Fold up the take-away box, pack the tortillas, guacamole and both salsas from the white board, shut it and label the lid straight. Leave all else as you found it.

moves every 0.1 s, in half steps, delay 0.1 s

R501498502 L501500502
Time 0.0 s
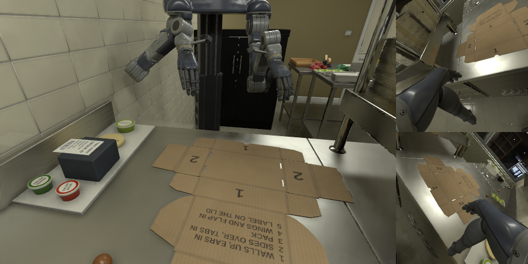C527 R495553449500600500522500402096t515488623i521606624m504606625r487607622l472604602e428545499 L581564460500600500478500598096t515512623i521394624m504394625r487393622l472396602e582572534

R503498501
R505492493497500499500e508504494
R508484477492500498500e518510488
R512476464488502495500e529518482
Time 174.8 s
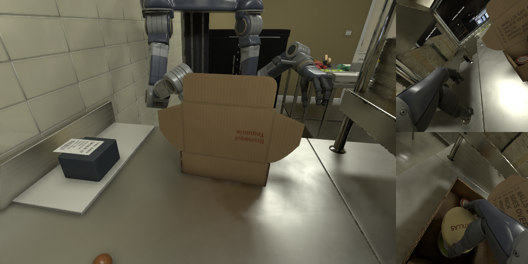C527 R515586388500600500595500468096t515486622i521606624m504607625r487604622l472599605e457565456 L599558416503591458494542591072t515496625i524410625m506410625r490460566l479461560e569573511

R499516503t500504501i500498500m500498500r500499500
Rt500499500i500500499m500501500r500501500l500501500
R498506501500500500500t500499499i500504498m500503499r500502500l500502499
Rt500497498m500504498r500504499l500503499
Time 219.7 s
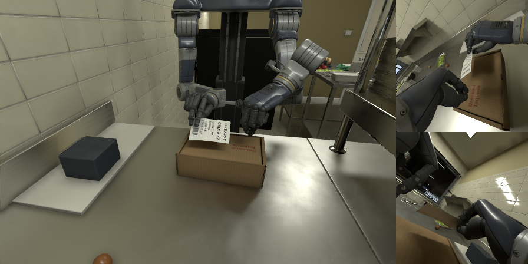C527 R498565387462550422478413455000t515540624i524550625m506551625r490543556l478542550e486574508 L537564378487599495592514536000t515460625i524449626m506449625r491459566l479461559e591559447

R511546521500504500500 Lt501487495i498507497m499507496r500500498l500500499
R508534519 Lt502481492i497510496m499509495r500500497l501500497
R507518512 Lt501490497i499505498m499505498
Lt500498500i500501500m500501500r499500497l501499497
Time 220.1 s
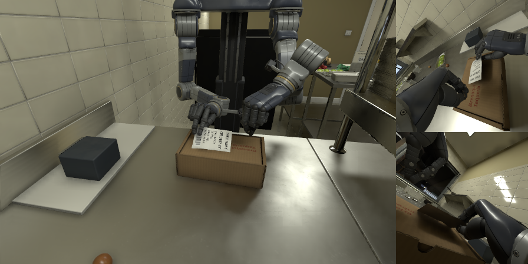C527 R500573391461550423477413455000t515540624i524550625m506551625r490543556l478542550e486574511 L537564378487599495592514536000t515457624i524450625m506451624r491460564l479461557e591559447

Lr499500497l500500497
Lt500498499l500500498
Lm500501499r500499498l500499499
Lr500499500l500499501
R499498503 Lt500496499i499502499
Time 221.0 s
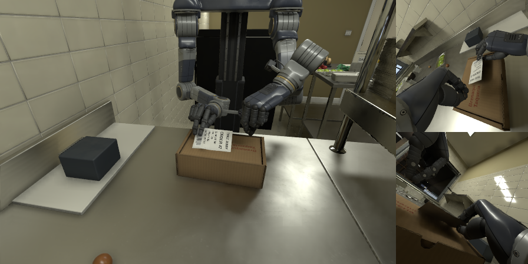C527 R500573391461550423477414455000t515540624i524550625m506551625r490543556l478542550e486574511 L537564378487599495592514536000t515458624i524450625m506450625r490459561l479460555e590559447

L441516520
R499498503 L437522522
L452536517
L475546509498500501500
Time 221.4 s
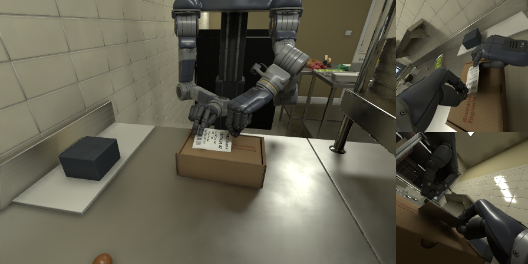C527 R500573391461550423477414455000t515540624i524550625m506551625r490543556l478542550e486574511 L523570382487599495592513536000t515459624i524450625m506450625r490459560l478460555e586561449

L491540505
L500528504
L501514502t501491497i499505498m499504498l501500501
Lt501490496i498506497m499505497r500499499l501500499
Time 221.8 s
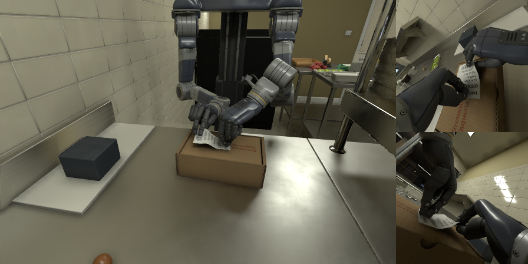C527 R500573391461550423478413455000t515539624i524550625m506552626r490543556l478542550e486574511 L522576382487599494592515536000t515457624i524449626m506450625r490459560l478460555e586562452

Rt501511496i499497499m500494497 L499508503t503477490i496512495m499511494
Rt502512496m499493497 Lt504468482i495517492m499516491r500499498l500499498
R499500503500502500500 Lr500499497l500499498
R503500505500506500500t502513495m499493496 L498506501500504500500i496518491m498514491
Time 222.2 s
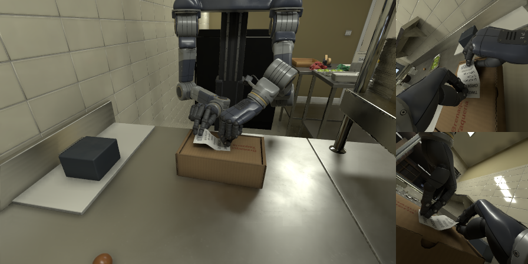C527 R500573391461550423477413455000t515539624i524550625m506552626r490543556l478542550e486574510 L522576382487599494592514536000t515454623i522450626m506453624r490458558l478459553e587562452

R504498507500508500500i499496499 L498506501500510500500r500499498l500499498
R505498509500510500500t502513495i498495498m500492495 L501506502500512500500
R505498509500512500500t502514495 L501504502501510497500
R505498509500512500500 L501506502501510497500
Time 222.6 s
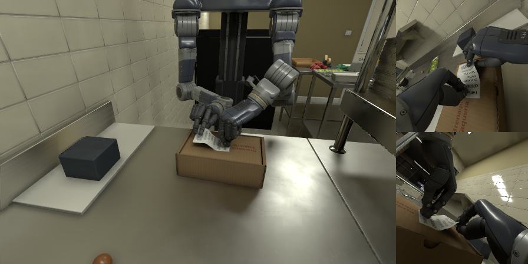C527 R501573392456550425475413457000t515539624i523549625m506552625r490543556l478542550e486574507 L522576382486599495594515530000t515454622i523450625m506453624r490457557l478458551e586561450

R504500507500510500500i499496498m499492496 L501506502500510500500r499500499
R503498505 L501506502500506500500
R500498504500502500500
hold
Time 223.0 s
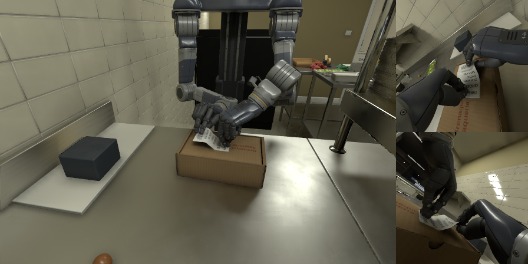C527 R502573393452550428472413458000t515540624i523550625m507552625r490543556l478542550e486574505 L522576382486599496596515525000t515454622i523450625m506453624r490457556l478458551e586561449

hold
R498492501t501511496i499497499m499494497
R498486501t500504499i500499500m500498499
R498488501t500499500i500501500m500501500
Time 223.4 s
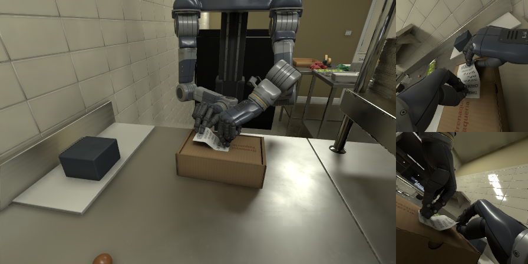C527 R502572393452550428472413458000t515539624i523550625m506552625r490543556l478542550e486574505 L522576382486599496596515525000t515454622i523450625m506453624r489457556l478458551e586561449

Rt500498500i500503500m500502500
Rt500497500i500505500m500503500
Rt500497500i500506500m500504500
Rt500492500i500510501m500508500r500498504l500499503
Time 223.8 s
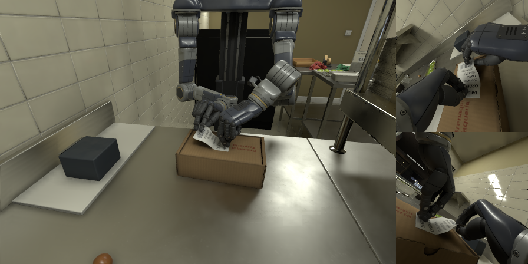C527 R501571393452550428472413458003t515536624i523553625m506555625r490543556l478542550e486574505 L522576382486599496596515525000t515454622i523450625m506453624r489457556l478458551e586561449

Rt499492500r500499504
Rt499492499i501506500r500498507l501498506
Rt499494499l501499503
Rr500500504l500500502
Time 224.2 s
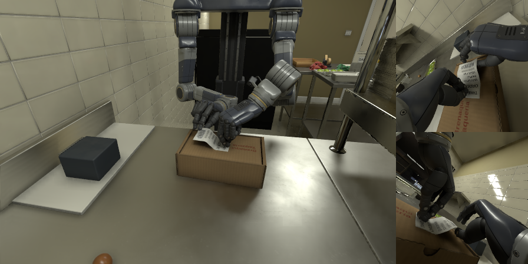C527 R501571393452550428472413458018t515528624i523561625m506562625r490541561l478540555e486574505 L522576382486599496596515525000t515454622i523450625m506453624r489457556l478458551e586561449

R502498504t499498500r500500502l500500502
R508496511t499500501r500500502
R513492520t499501501r500500502
R518490529t500502501r500500502l500500502
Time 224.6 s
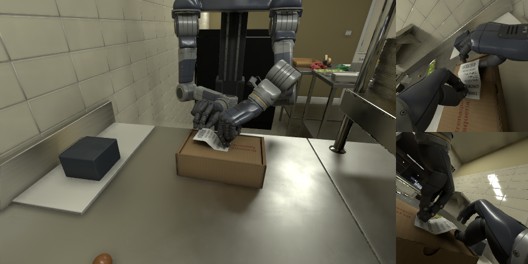C527 R502570395452550428472413458021t515526624i524562625m506562625r490541565l478539558e486574506 L522576382486599496596515525000t515454622i523450625m506453624r489457556l478458551e586561449

R518486534t500495500i500507500m500507500 L502504508502498499500
R495474537t500488499i500512500m500512500l501500501 L505504531502488499500
R464464539t499487499 L507504546499478498500
R431462532t497490499 L499504519499482498500
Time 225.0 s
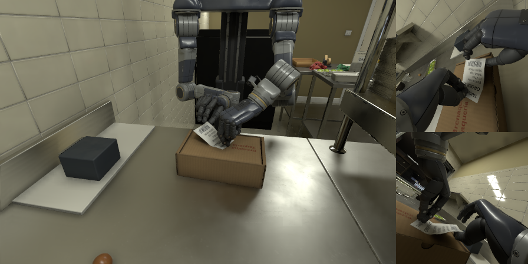C527 R503566401452550428472414458038t518518625i524571625m506571625r490541566l479539559e485574513 L522576385486599495594515531000t515453622i523450625m506453624r489457556l478458551e587564455

R405466521t496496499 L490504478
R391474508t497500499 L483502452
R390478502t498502500 L481502451
R402480503t499503500 L468504474
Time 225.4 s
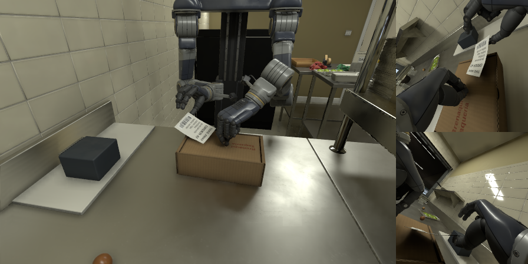C527 R482559405452550428472414458047t514512623i524574625m506574625r490541566l479539559e486573526 L520576380487599494592514536000t515454622i523450625m506453624r489457556l478458551e585561449

R414480505t500503501 L457504505
R430482505t501503501 L472504533
R446486506t501503501 L493504551
R471492504t501503500 L509504559
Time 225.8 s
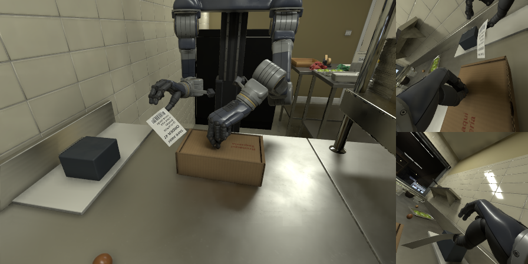C527 R465556405452550428472414458044t514516624i524574625m506574625r490541566l479539559e489572530 L514576382487599494592514536000t515454622i523450625m506453624r489457556l478458551e584562451

L508504557
Rt501502500 L486504542
Rt501501500 L464502522
L463502490
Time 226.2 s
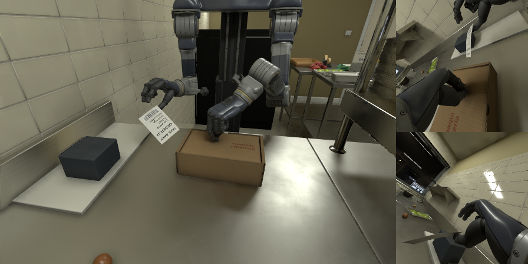C527 R462555405452550428472413458041t515518624i524574625m506574625r490541566l479539559e489572530 L512577391487599494592515536000t515454622i523451625m506453624r489457556l478458551e583564456

L473502462
L479502452
Rt500499500 L480502454
L469504476
